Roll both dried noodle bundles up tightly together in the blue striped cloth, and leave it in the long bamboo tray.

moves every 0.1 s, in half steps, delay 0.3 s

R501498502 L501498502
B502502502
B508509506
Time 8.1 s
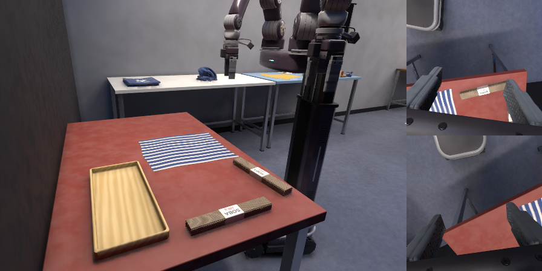C521 R533540543500600500508500400094e562427574 L587531430501600500508500400094e597420474

B515517512
B522525519
B529533524
B534539528
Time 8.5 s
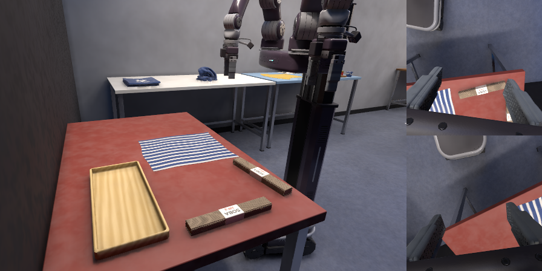C521 R532540540500600500509500400094e561427571 L587530428500600499510499400094e596421472

B537544532
B540547534
B542549536
B541549536
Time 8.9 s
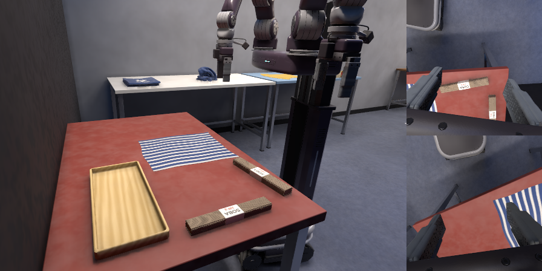C521 R522540516500600500517500401094e550427552 L586531409501600500517500402094e592421456

B539547534
B537544532
B534540529
B529533524
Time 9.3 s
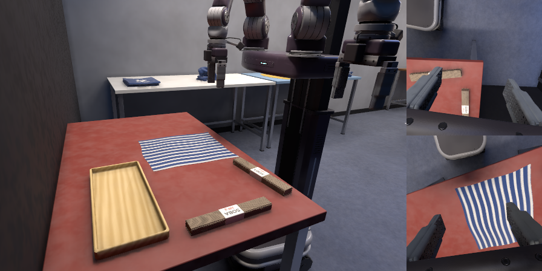C521 R512540481501600500528500404094e536427522 L587531382501600500528500404094e589421430

B523526519
B516518513
B508509507
R503498508
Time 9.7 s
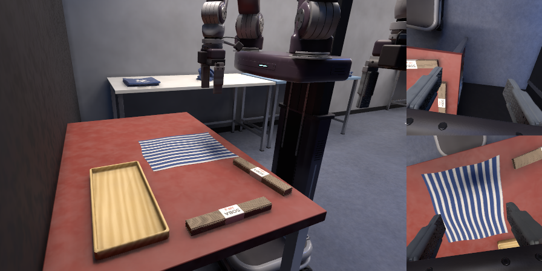C521 R507540455500600501536500407094e528427496 L590531362501600500536500407094e588420409

hold
hold
hold
hold
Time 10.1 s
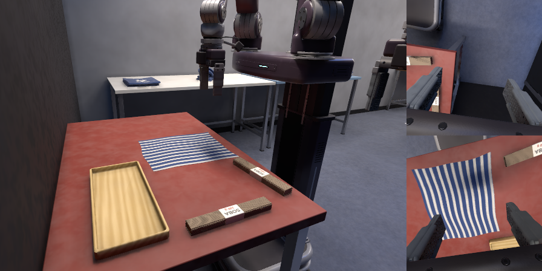C521 R507540450500600500537500407094e526427488 L592530359501600500538500407094e588420404

L500500500
hold
hold
hold
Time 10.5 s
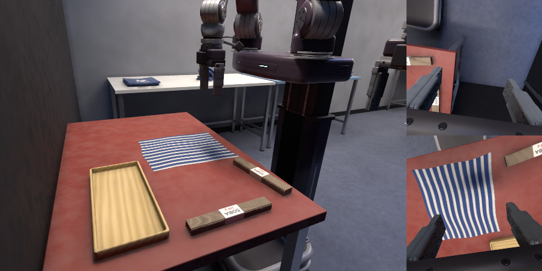C521 R507540450500600501537500407094e526427488 L591531358501600500538500407094e588421403

hold
R483508514500486500495 L487512516500512500500
R463520530500470500487 L469526533500526500494
R443530548500458500500 L453538549500538500500
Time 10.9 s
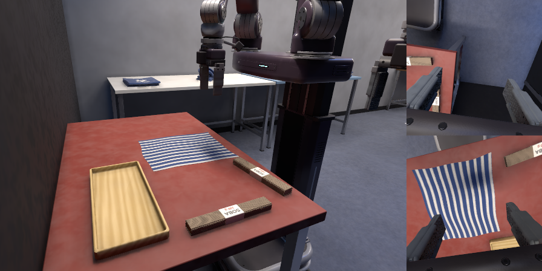C521 R507540450500600500537500407094e526427488 L591530359501600500538500407094e588420403

R430538557500448500491 L444546560500546500496
R425540561500444500500 L439552563500550500500
R425540561499442503492 L439554563498550501496
R427540560499442503500 L441552562499550503500
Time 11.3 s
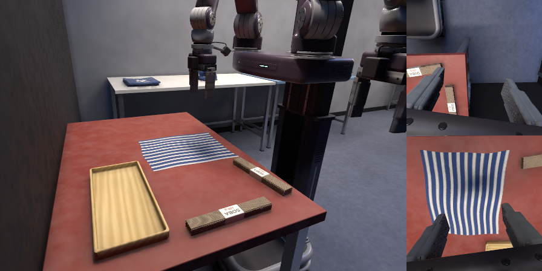C521 R498545457501600500559500420072e520429489 L584538366501600500516500401084e585421403

R427540560501442502492 L442552564501552502496
R425540561501442502500 L440554565500552500500
R425540564499442503491 L440554565498552501496
R425540564499442503500 L440552565499550503500e431544494
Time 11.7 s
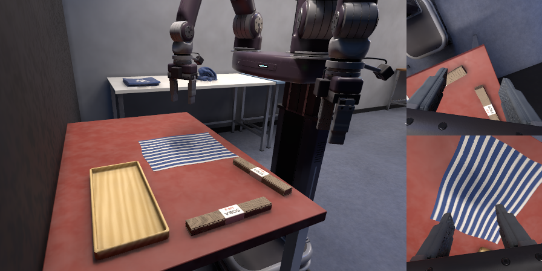C521 R481555470501600500588499453056e507435493 L570550380501600500477500403076e576426401

R426540562501444502492 L442552564501550502496e419546492
R425540561501444502500 L443556566500552500500
R426538558499444503495 L445554562498550501497
R439532549499454503500 L452542550499540503500
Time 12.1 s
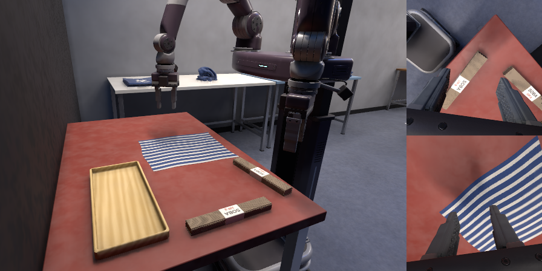C521 R465564483501600500600499495039e494444500 L556562393500600500442500419068e562435400

R458522538502466503500 L465530538501530502500
R479510522502482503500 L486516522501516502500
R495500506499494503500 L497504507
hold
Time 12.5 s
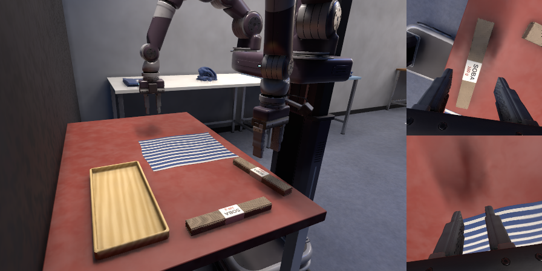C521 R450572495501600500594499533034e484454508 L545573405501600500418501443065e544446403

hold
hold
hold
hold
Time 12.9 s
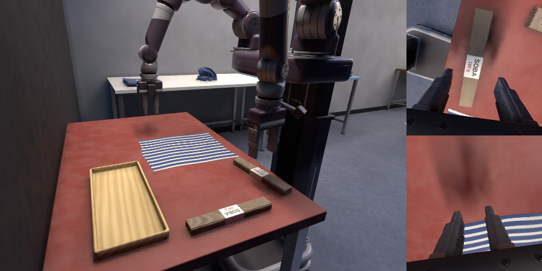C521 R448573496500600500593500538034e482455509 L544574407500600500415500447065e541448405

L501496502
hold
hold
hold
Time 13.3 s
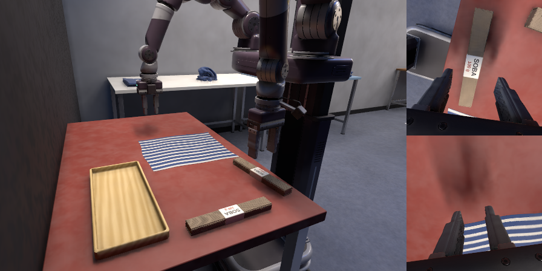C521 R448573496500600500593500538034e482455509 L543574407500600500415500447065e541448404

L502516503500500500496
L503534505
L502546506498502501496
L502552506498502501495
L501550504
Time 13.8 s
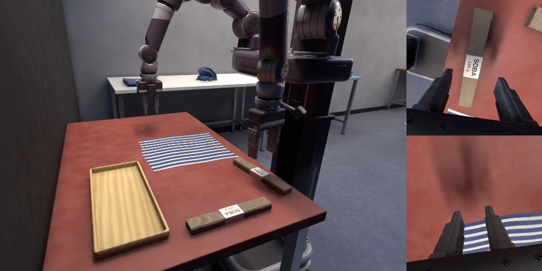C521 R448573496500600500593500538034e482455509 L543576407500600500415500447061e540449404

L502542503
L504532502
L503522501
L501510502
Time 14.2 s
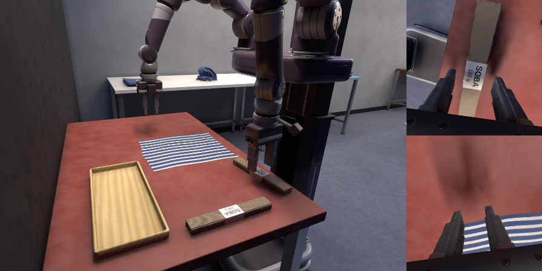C521 R448573496500600500593500538034e482455509 L543587408500600500415500448056e537461402

hold
hold
L501498502500500500496
hold
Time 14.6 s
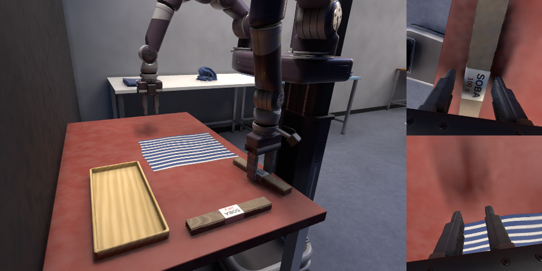C521 R448573496500600500593500538034e482455509 L543593408500600500415500448056e536467401

L502498499500500500496
hold
L501498502500500500496
hold
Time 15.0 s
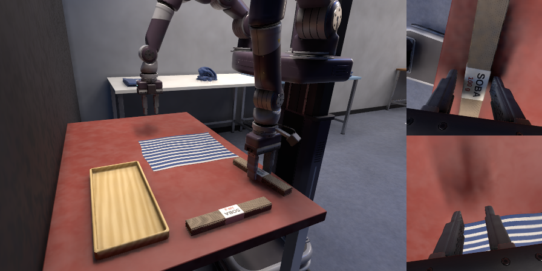C521 R448573496500600500593500538034e482455509 L543592408500600500415500448052e536467401

L501500502500500500496
hold
L501498502500500500496
hold
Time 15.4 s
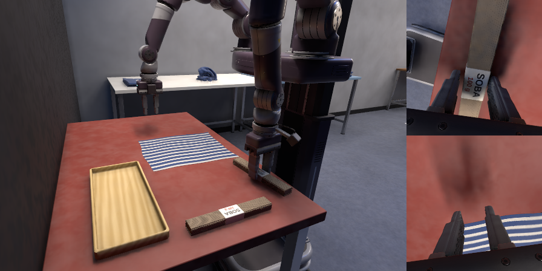C521 R448573496500600500593500538034e482455509 L543592408500600500415500448043e536467401

L501498502500500500496
hold
L503498501498500501496
hold
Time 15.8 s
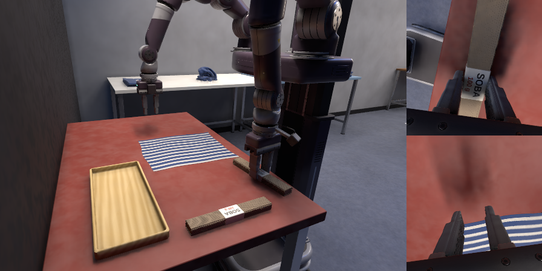C521 R448573496500600500593500538034e482455509 L543592408500600500415500448035e536467401

L501496502500500500496
L500486500
L500470500
L501454502
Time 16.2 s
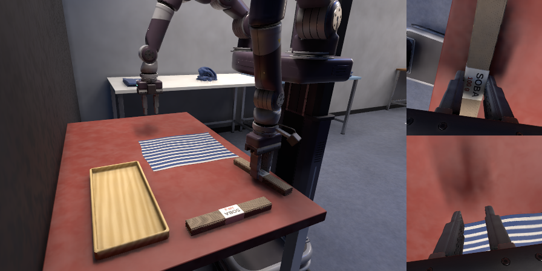C521 R448573496500600500593500538034e482455509 L544592408500600500415500448032e536467401

L501446502500500500506
L501452502
L501464502
L501480502
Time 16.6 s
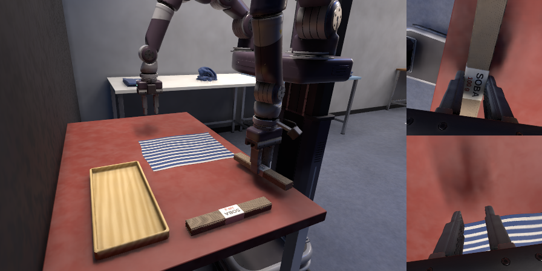C521 R448573496500600500593500538034e482455509 L543586408500600500415500448031e537461402

hold
hold
hold
hold
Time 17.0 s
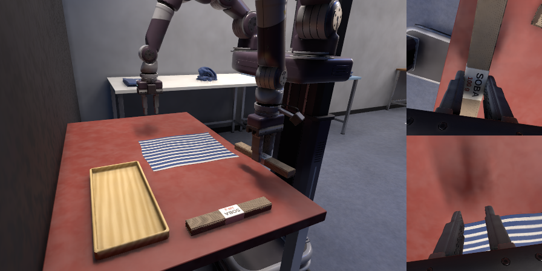C521 R448573496500600500593500538034e482455509 L543579408500600500415500448031e539452404

L482500517
L460500534500502500500
L440502551501506502500
L428504561501506502500
R501500502 L421504566501506502500
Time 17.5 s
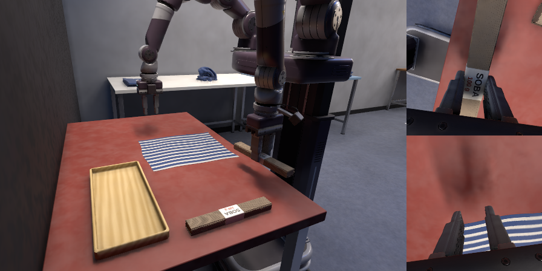C521 R448573496500600500593500538034e482455509 L542579410500600500415500447031e537453406

L421502566501506502500
L421504566501508502500
L421504566501508502500
L420504564503506501500
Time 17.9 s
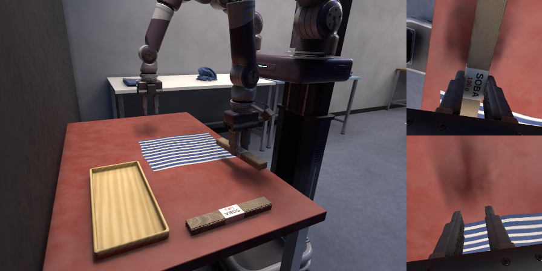C521 R448573496500600500593500538034e482455509 L527580422500600499413500451031e525454422

Re499502498 L419504565503506501500e483514560
Re498502497 L417502564501506502500e492518559
L419500565499506503500
L420502567501508502500
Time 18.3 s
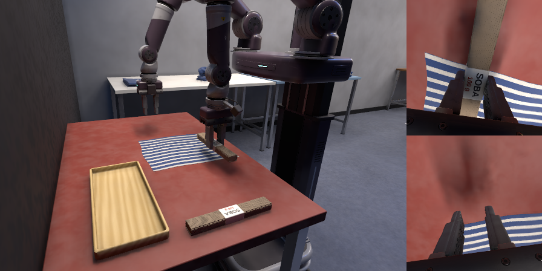C521 R448573496500600500593500538034e482455509 L509582437500600500410500455031e517456438

L423508565
L445526547501504502500
L469540526501504502500
L488536511
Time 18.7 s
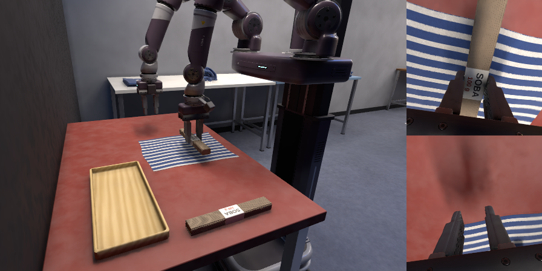C521 R448573496500600500593500538034e482455509 L491583451500600499408500460031e514460450

L498524501
L502514499
L503506501500500500517
L503502501
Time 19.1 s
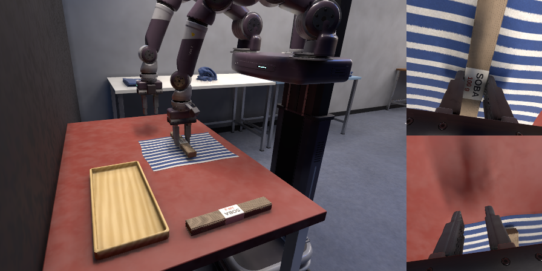C521 R448573496500600500593500538034e482455509 L483590458501600500407500462031e511469455

hold
hold
L502496499
L502492499
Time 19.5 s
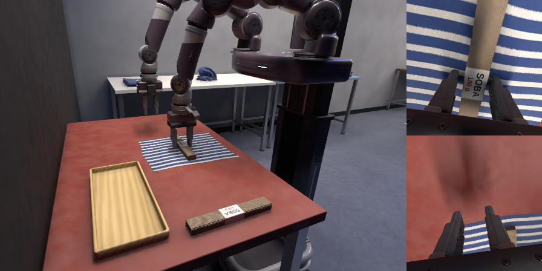C521 R448573496500600500593500538034e482455509 L483592458500600500407500462048e511472455

L502486499
L503470501
L504456495501498502500
L513450469500484500500
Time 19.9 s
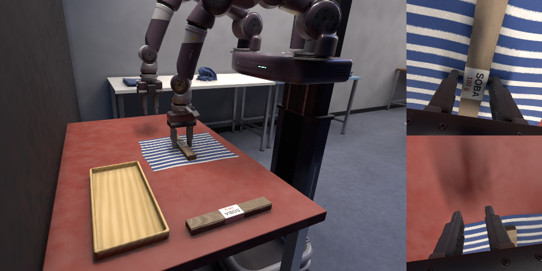C521 R448573496500600500593500538034e482455509 L483592458500600500407500462048e511471455

L523454438500470500503
L531470414500460500500
L538486399499452498500
L540492395499448498500
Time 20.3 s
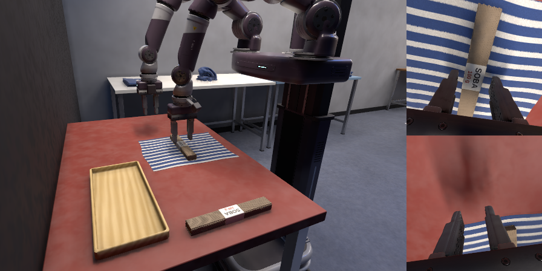C521 R448573497500600500593500538034e482455509 L484583455500600500409500457048e513463453

L540492395499448498505
L538494396499450498500
L539494398499450498500
L538492396497448499500
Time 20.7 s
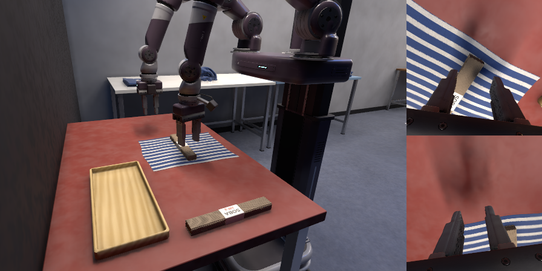C521 R448573496500600500593500538034e482455509 L491579434500600500430500429051e516457438

L539492394497448499504
L539494394498448501500
L538494396500448500500
L538494396499450498500
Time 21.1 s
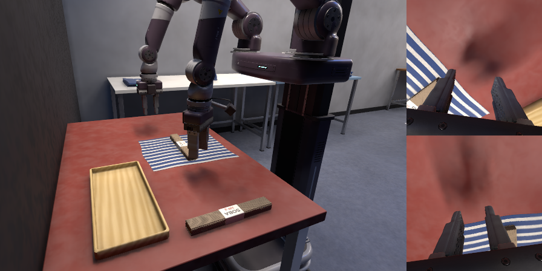C521 R448573496500600500593500538034e482455509 L499578412500600501462500408056e522455421

L538494396497450499504
L538494396497450499500
L538492399499450498500
L530494416499458498500
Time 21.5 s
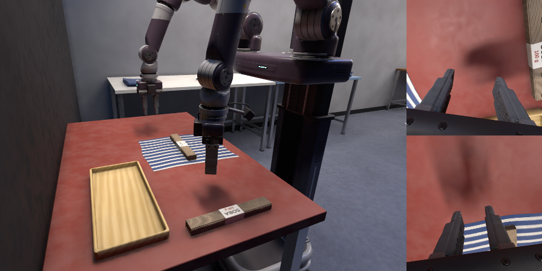C521 R448573496500600500593500538034e482455509 L507576388500600501500501400060e530456405

L523496438499470498500
L514496467497484499500
L506498491497494499500
hold
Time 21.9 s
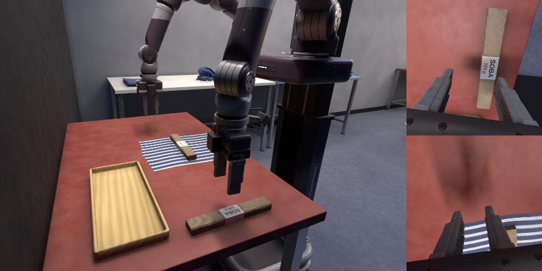C521 R448573496500600500593500538034e482455509 L515575367500600501535501406064e538459394

hold
L501514502500500500496
L504532499
L506544498500500500496
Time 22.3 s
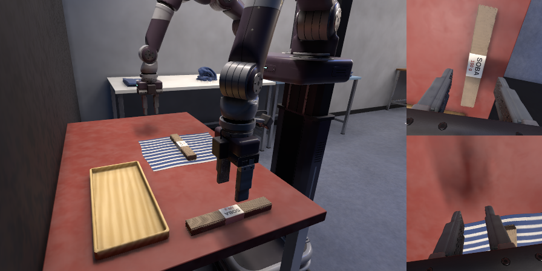C521 R448573496500600500593500538034e482455509 L516575363500600500542500409064e540459392

L506548501
L504546502
L502540503
L502530503
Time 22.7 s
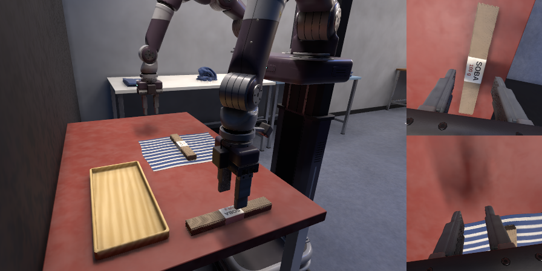C521 R448573496500600500593500538034e482455509 L517582362501600501542500409056e539465390

L501520502
L501510502
hold
hold
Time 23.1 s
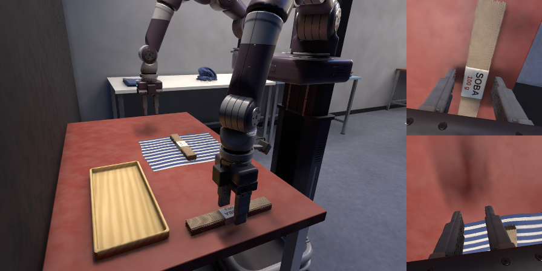C521 R448573496500600500593500538034e482455509 L517591362501600501542500409056e538473389

L501498502498500501496
hold
L501498502500500500496
hold
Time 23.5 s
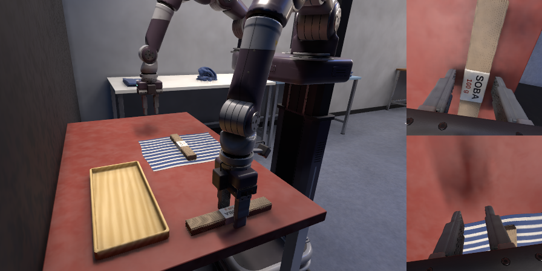C521 R448573496500600500593500538034e482455509 L517593362500600500542500409056e538475389

L501498502500500500496
hold
L502496503500500500496
hold
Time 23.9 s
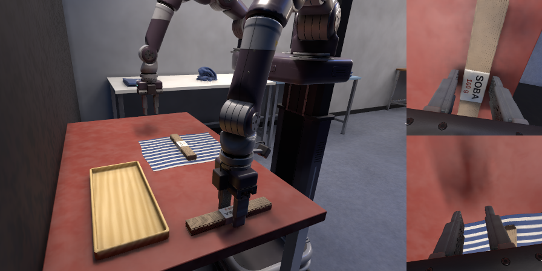C521 R448573496500600500593500538034e482455509 L517593362500600500542500409044e538475389

L501498502500500500496
hold
L501498502500500500496
hold
